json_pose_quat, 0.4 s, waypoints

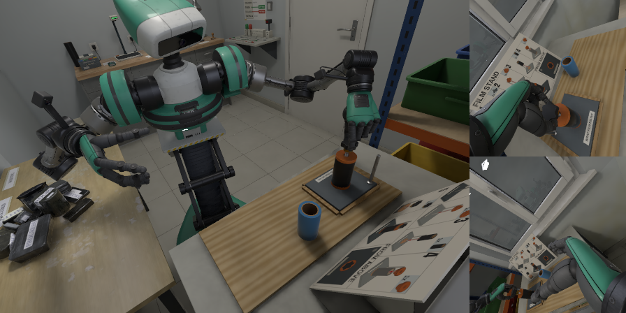R 470 -148 344, 17 98 -12, 95 -19 -24, 96, tips 15 -12 123, 21 106 124, 4 106 125, -13 107 122, -28 104 102. L 512 380 197, 0 1 -100, -84 54 1, 23, tips 14 -20 124, 15 -71 126, 6 -45 62, -10 -43 56, -22 -42 51. Camera 909 -77 591, -77 22 -60, 36 92 -13
{"right": {"position": [0.470, -0.148, 0.344], "rotation": [0.487, -0.625, -0.408, -0.452], "gripper": 0.096, "thumb": [0.015, -0.012, 0.123], "index": [0.021, 0.106, 0.124], "middle": [0.004, 0.106, 0.125], "ring": [-0.013, 0.107, 0.122], "little": [-0.028, 0.104, 0.102]}, "left": {"position": [0.512, 0.380, 0.197], "rotation": [0.001, 0.481, -0.876, -0.003], "gripper": 0.023, "thumb": [0.014, -0.020, 0.124], "index": [0.015, -0.071, 0.126], "middle": [0.006, -0.045, 0.062], "ring": [-0.010, -0.043, 0.056], "little": [-0.022, -0.042, 0.051]}}

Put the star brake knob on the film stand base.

{"left": {"position": [0.510, 0.379, 0.193], "gripper": 0.008, "thumb": [0.015, -0.032, 0.122], "index": [0.016, -0.059, 0.123], "ring": [-0.010, -0.042, 0.056], "little": [-0.021, -0.041, 0.051]}}
